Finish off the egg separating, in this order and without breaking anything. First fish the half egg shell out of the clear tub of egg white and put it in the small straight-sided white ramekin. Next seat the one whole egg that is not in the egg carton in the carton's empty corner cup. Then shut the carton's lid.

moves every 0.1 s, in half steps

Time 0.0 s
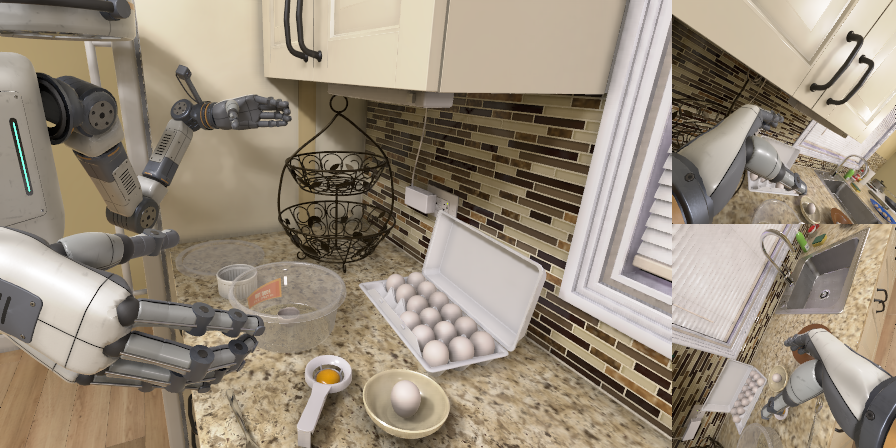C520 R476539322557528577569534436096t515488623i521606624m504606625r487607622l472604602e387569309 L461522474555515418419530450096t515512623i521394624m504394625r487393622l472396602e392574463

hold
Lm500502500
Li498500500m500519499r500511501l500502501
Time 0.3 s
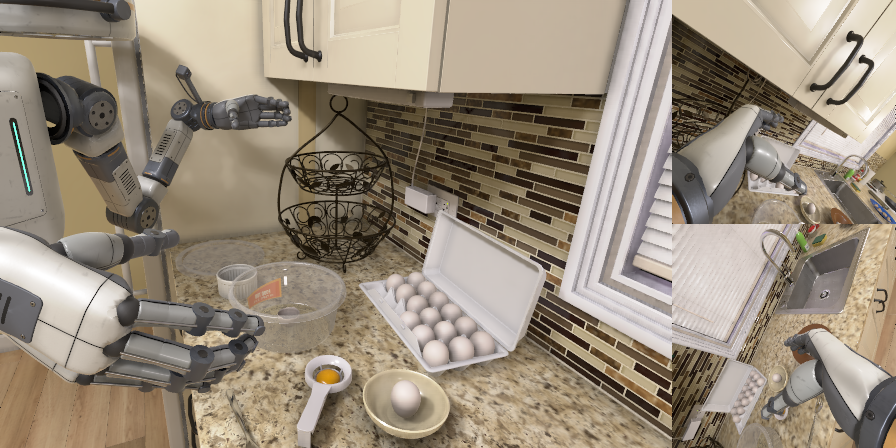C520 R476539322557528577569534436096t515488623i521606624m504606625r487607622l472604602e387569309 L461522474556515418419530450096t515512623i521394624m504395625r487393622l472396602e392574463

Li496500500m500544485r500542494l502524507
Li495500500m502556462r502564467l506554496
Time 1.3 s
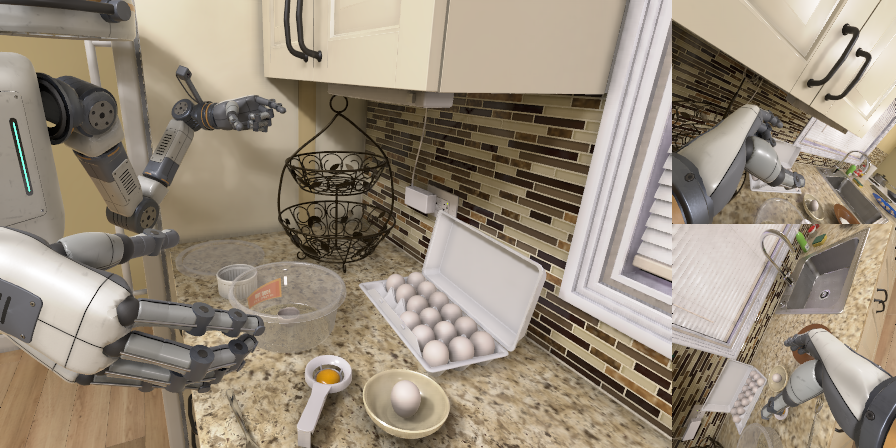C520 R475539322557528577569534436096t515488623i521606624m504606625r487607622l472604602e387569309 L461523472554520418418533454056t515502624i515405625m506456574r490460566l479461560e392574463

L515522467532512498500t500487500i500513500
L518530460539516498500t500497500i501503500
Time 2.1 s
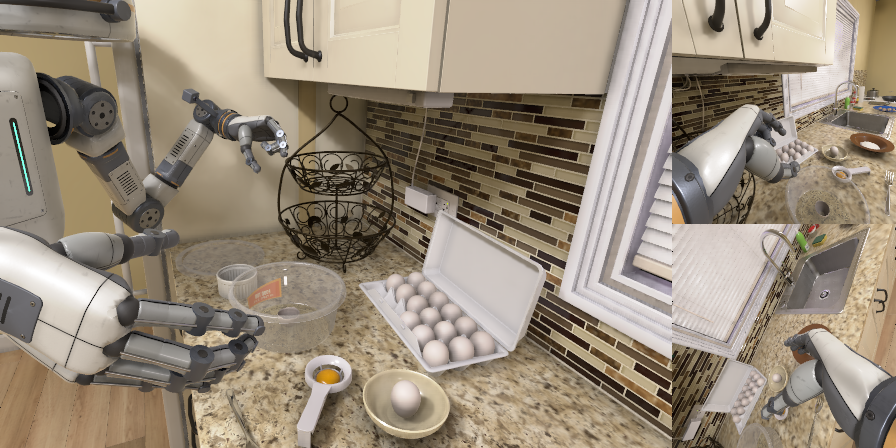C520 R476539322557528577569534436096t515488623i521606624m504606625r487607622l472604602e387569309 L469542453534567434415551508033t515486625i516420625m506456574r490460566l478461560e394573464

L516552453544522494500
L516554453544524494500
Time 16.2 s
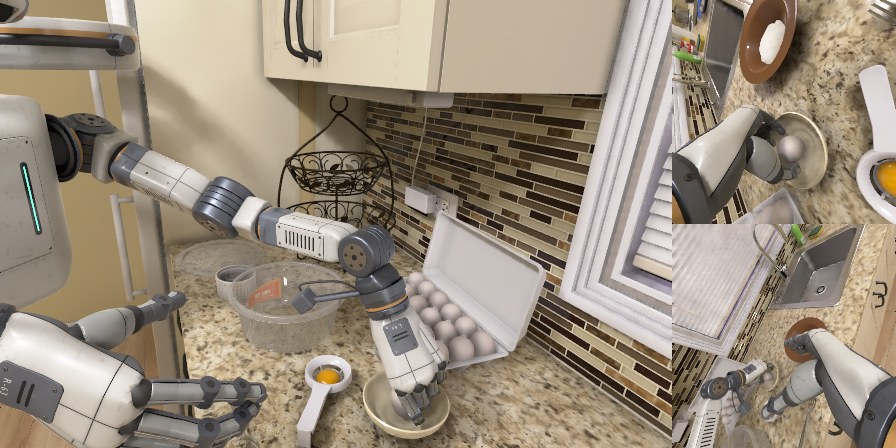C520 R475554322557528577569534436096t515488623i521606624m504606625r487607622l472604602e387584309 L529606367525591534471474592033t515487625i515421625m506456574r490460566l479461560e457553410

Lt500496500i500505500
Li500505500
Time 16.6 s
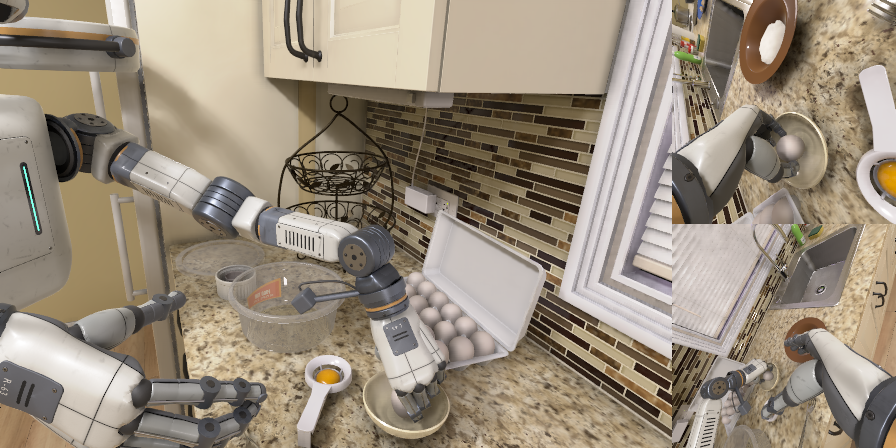C520 R475554322557528577569534436096t515488623i521606624m504606625r487607622l472604602e387584309 L529606367525591534471474592027t515483625i515426625m506456574r490460566l479461560e457553410

Lt500496500i500505500
Lt500496500i500505500
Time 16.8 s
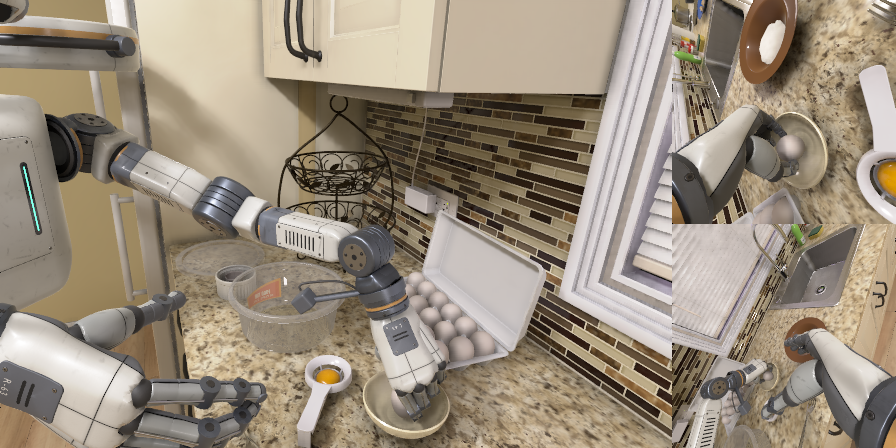C520 R475554322557528577569534436096t515488623i521606624m504606625r487607622l472604602e387584309 L529606367525591534471474592025t515482625i515428626m506456574r490460566l479461560e457552410

Lt500497499i500503499
Lt500494499i501506499m500500498r500500498l500500498
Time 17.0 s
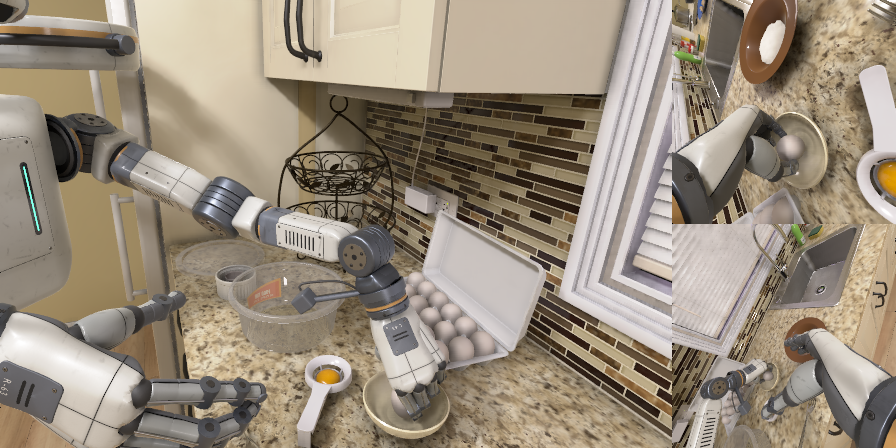C520 R475554322557528577569534436096t515488623i521606624m504606625r487607622l472604602e387584309 L529606367525591534471474592024t515481624i515428625m506456574r490460566l479461560e457552410

Lm500500497r500500497l500500497
L500488500t500493499i501507499m500500497
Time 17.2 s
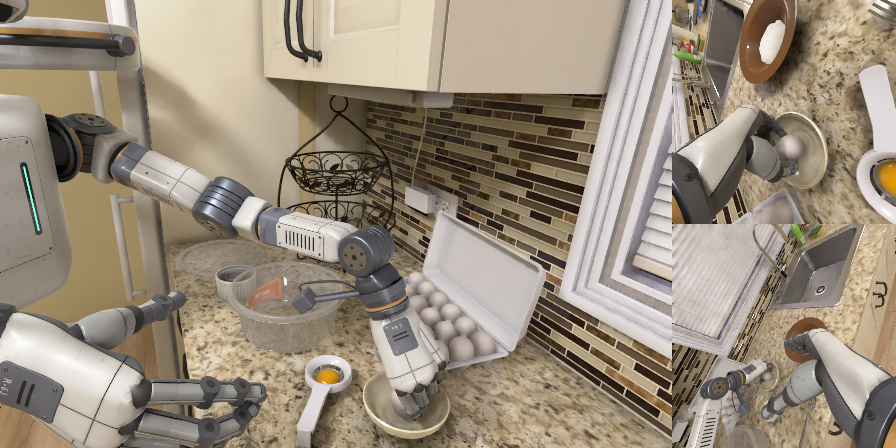C520 R475554322557528577569534436096t515488623i521606624m504606625r487607622l472604602e387584309 L528606367525591534471474592024t515481624i516428625m506456572r490460564l479461557e457553410

L500466500i500506499m500500497r500500497l501500497
L501440503m500500497r500500497
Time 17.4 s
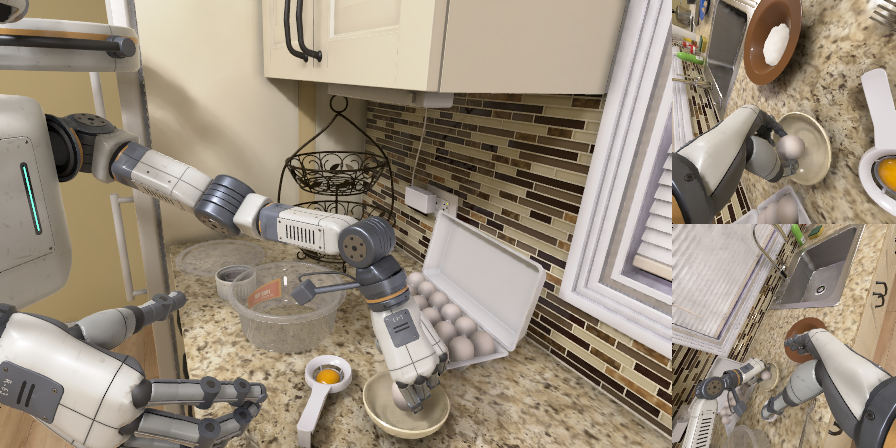C520 R476554322557528577569534436096t515488623i521606624m504606625r487607622l472604602e387584309 L529602367525591534471474592024t515481624i515429625m506456570r490460562l479461556e457552411

L501422509m500500497l500499498
L499422527500498500500
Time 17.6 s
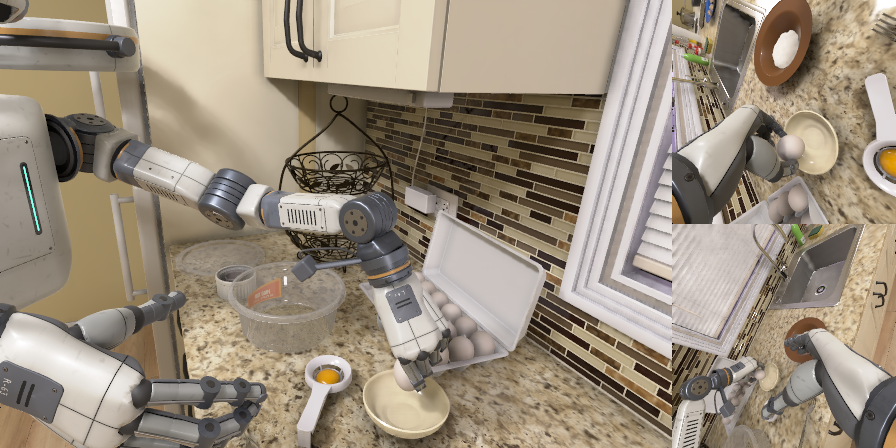C520 R475554322557528577569534436096t515488623i521606624m504606625r487607622l472604602e387584309 L529593369526591534470474592024t515481624i515429625m506456568r490460561l479460555e458550413

L498434554m500500498r500499498l500499499
L496460579500496500500
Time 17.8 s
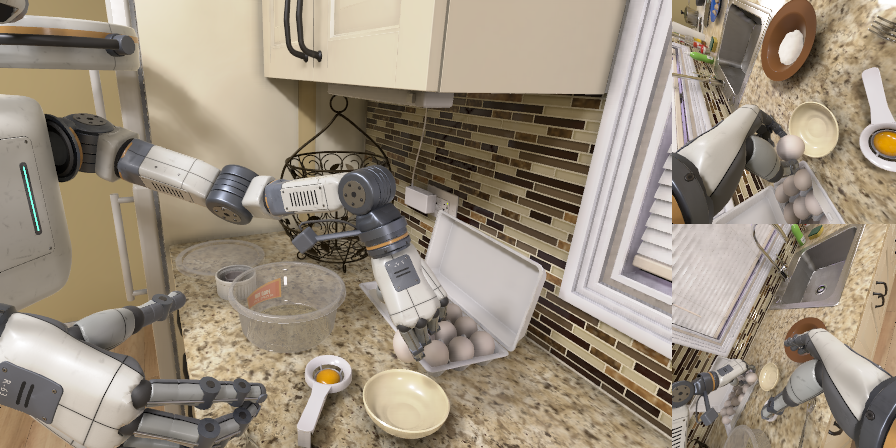C520 R475554322557528577569534436096t515488623i521606624m504606625r487607622l472604602e387584309 L528586376526591534469474592024t515481624i515429625m506456567r490459560l479460554e459549418

L495484595499494502500
L494498604
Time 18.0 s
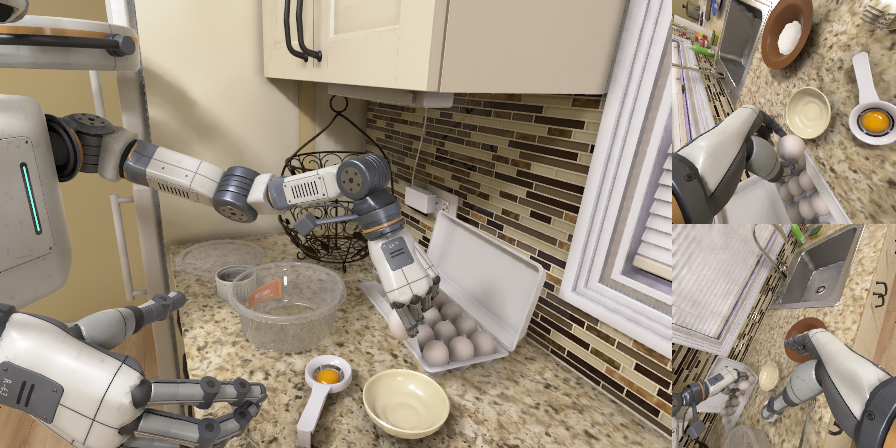C520 R475554322557528577569534436096t515488623i521606624m504606625r487607622l472604602e387585309 L528585387525591534467475591024t515481624i515429625m506456567r490459559l479460554e459552427

L494502604500496500500
L496504604500494500500
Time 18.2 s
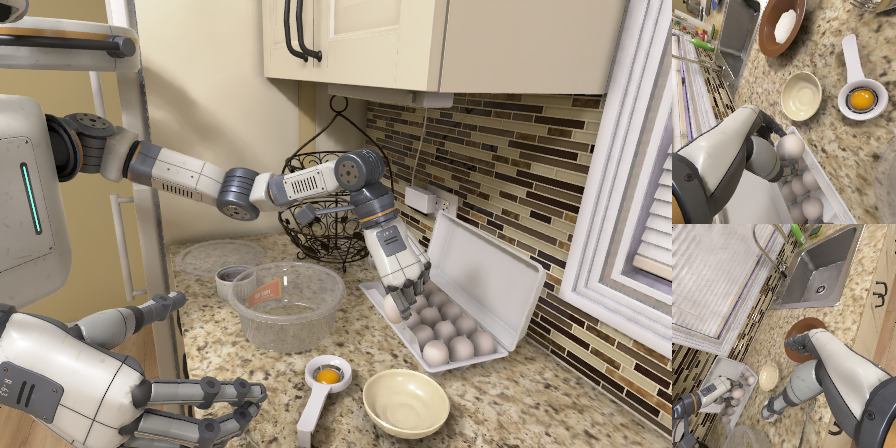C520 R475554322557528577569534436096t515488623i521606624m504606625r487607622l472604602e387584309 L527585398524591534466475591024t515481624i515429625m506456567r490459559l479460554e458554436

L494504604502494501500
L494504604502496501500
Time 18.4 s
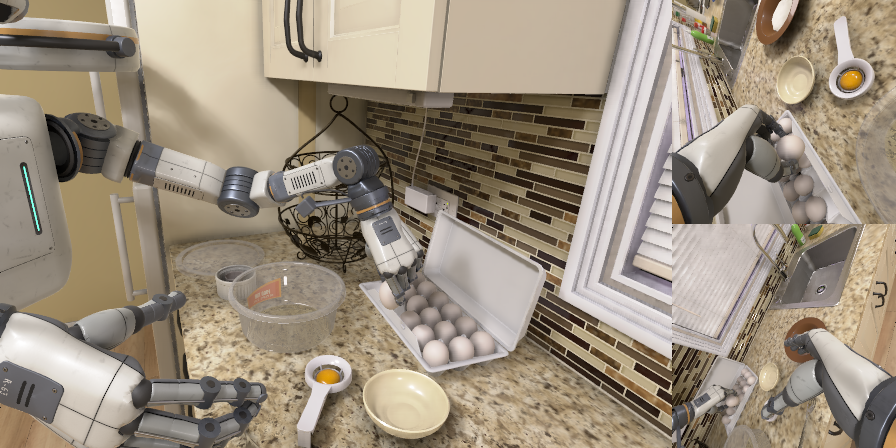C520 R476554322557528577569534436096t515488623i521606624m504606625r487607622l472604602e387584309 L526586410524590535464474590024t515481624i515429625m506456567r490459559l479460554e456556444

L497504602499496502500
L496506604499494502500e476494564
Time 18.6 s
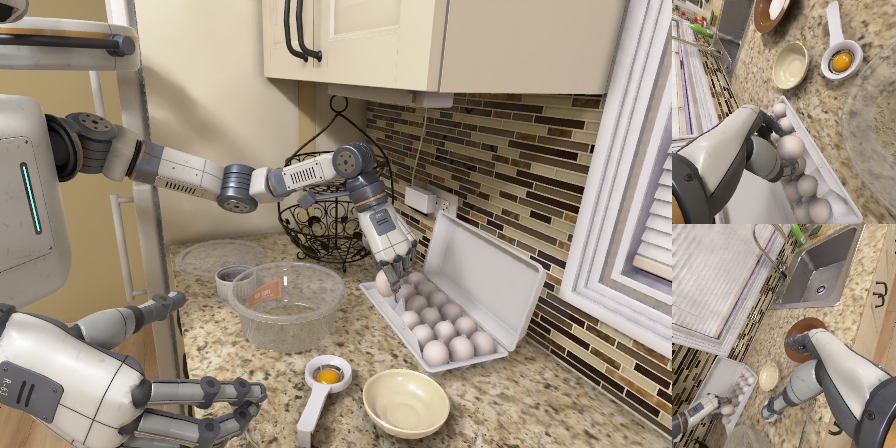C520 R475554322557528577569534436096t515488623i521606624m504606625r487607622l472604602e387584309 L526586421523591535463475589024t515481624i515429625m506456567r490459559l479460554e453556451

L494510604e473492562
L495516602
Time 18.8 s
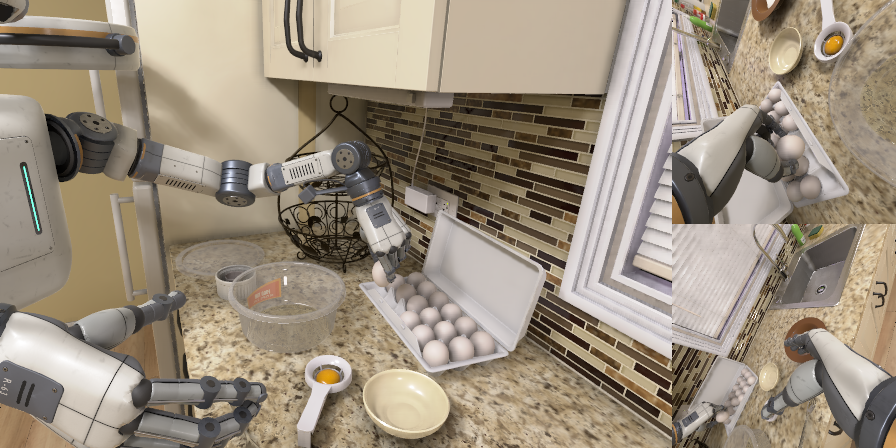C520 R475554322557528577569534436096t515488623i521606624m504606625r487607622l472604602e387584309 L525588432522591536462474589024t515481624i515429625m506456567r490459559l479460554e450555458

L496520598500498500500
L496520581
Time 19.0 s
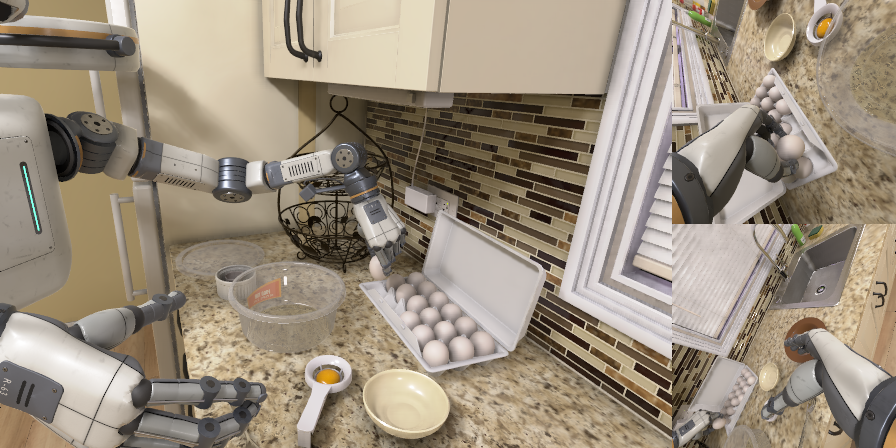C520 R475554322557528577569534436096t515488623i521606624m504606625r487607622l472604602e387584309 L525590443522591536461475589024t515481624i515429625m506456567r490459559l479460554e447555464

L497518560502498501500
L498512537
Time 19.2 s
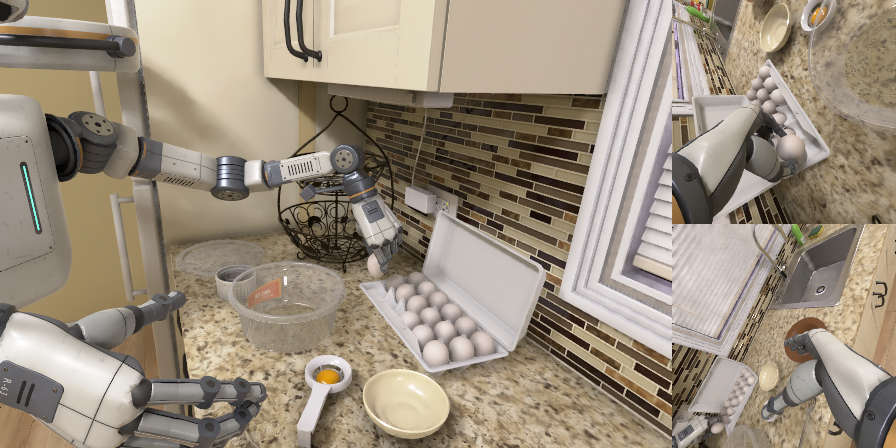C520 R475554322557528577569534436096t515488623i521606624m504606625r487607622l472604602e387584309 L525592448522591536461474588024t515481624i515429625m506456567r490459559l479460554e445555466

L499506516
hold
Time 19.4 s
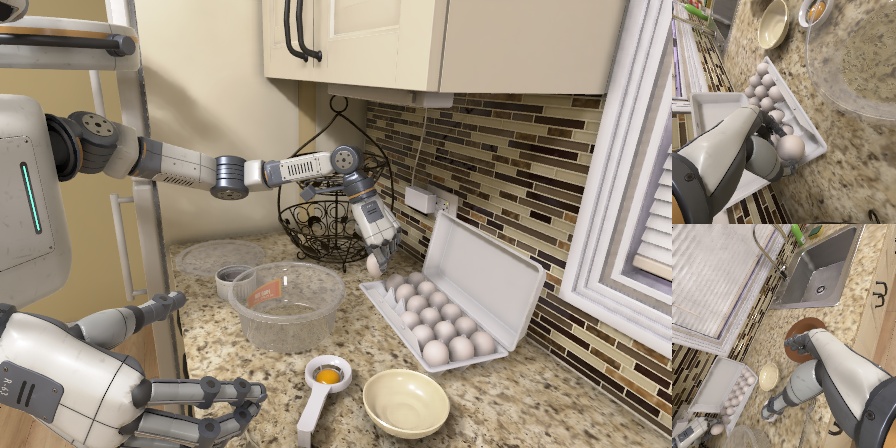C520 R475554322557528577569534436096t515488623i521606624m504606625r487607622l472604602e387584309 L524592450522591536461474588024t515481624i515429625m506456567r490459559l479460554e445555467

L500498500
hold
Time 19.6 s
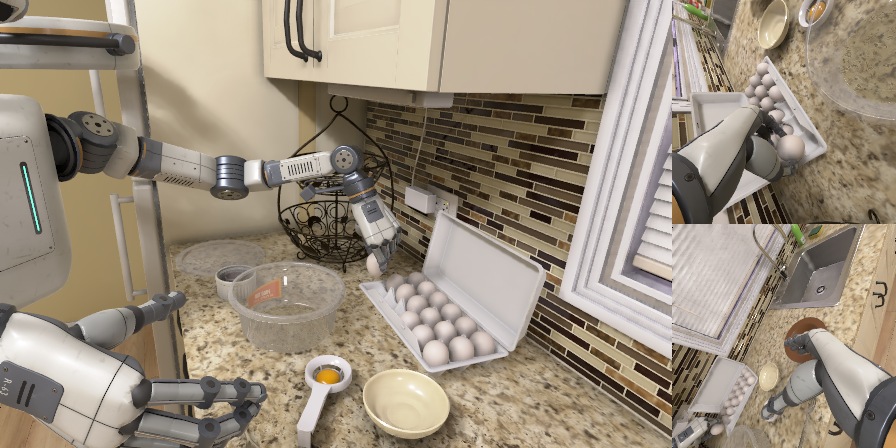C520 R475554322557528577569534436096t515488623i521606624m504606625r487607622l472604602e387584309 L524592450522591536461474588024t515481624i515429625m506456567r490459559l479460554e445555467

hold
hold
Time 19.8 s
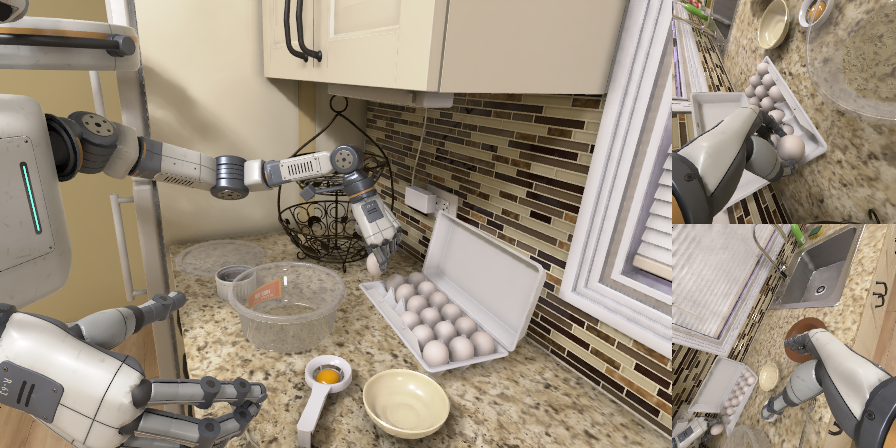C520 R475554322557528577569534436096t515488623i521606624m504606625r487607622l472604602e387584309 L524592450522591536461474588024t515481624i515429625m506456567r490459559l479460554e445554467

L502518501
L506534502
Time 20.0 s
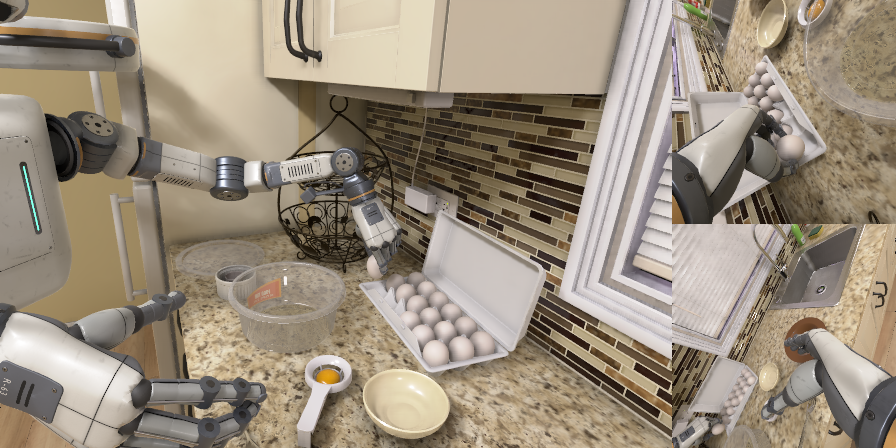C520 R475554322557528577569534436096t515488623i521606624m504606625r487607622l472604602e387584309 L525595450522591536461474588024t515481624i515429625m506456567r490459559l479460554e445555467

L506542502
L504542501
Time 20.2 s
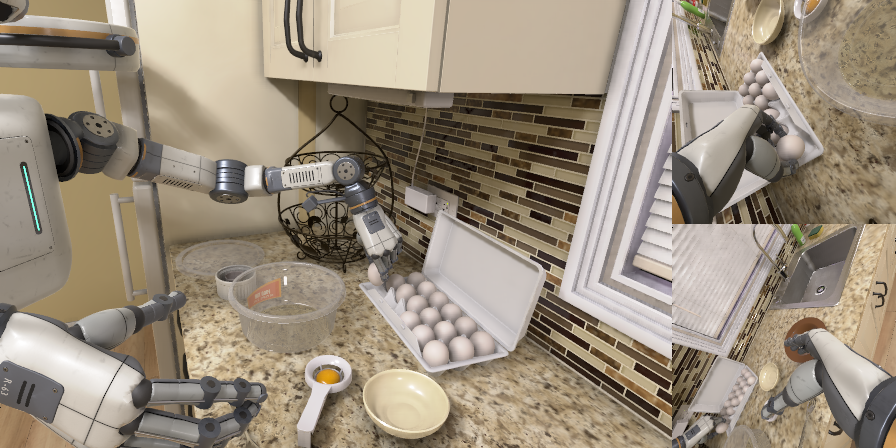C520 R476554322557528577569534436096t515488623i521606624m504606625r487607622l472604602e387584309 L525599450522591536461474588024t515481624i515429625m506456567r490459559l479460554e445556466

L502538501
L503530499
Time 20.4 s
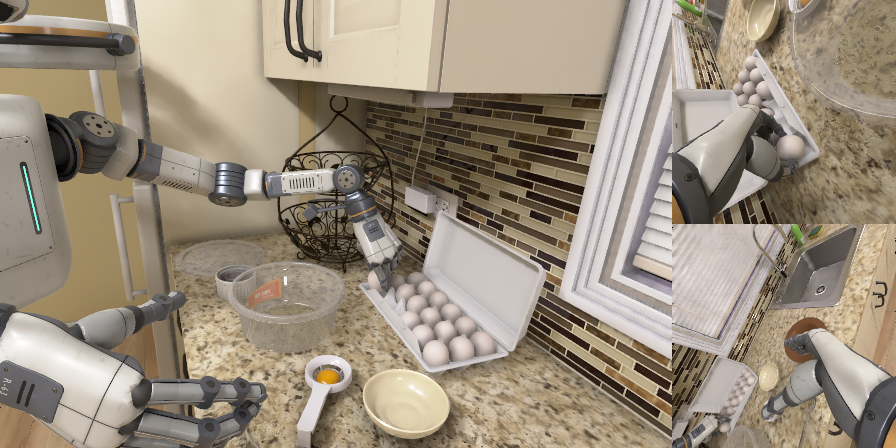C520 R475554322557528577569534436096t515488623i521606624m504606625r487607622l472604602e387584309 L526603450522591536461474588024t515481624i515429625m506456567r490459559l479460554e444558465

L500526500
L498522499
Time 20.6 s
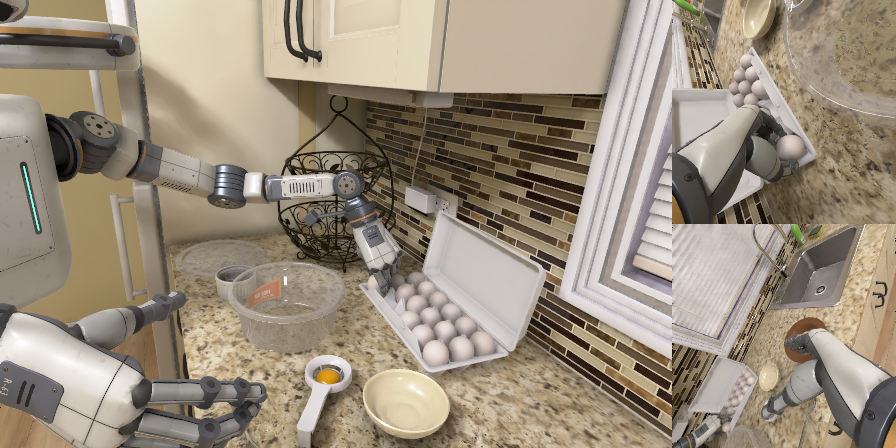C520 R476554322557528577569534436096t515488623i521606624m504606625r487607622l472604602e387584309 L526606450522591537461474588024t515481624i515429625m506456567r490459559l479460554e444559465

L500512500
L500504500
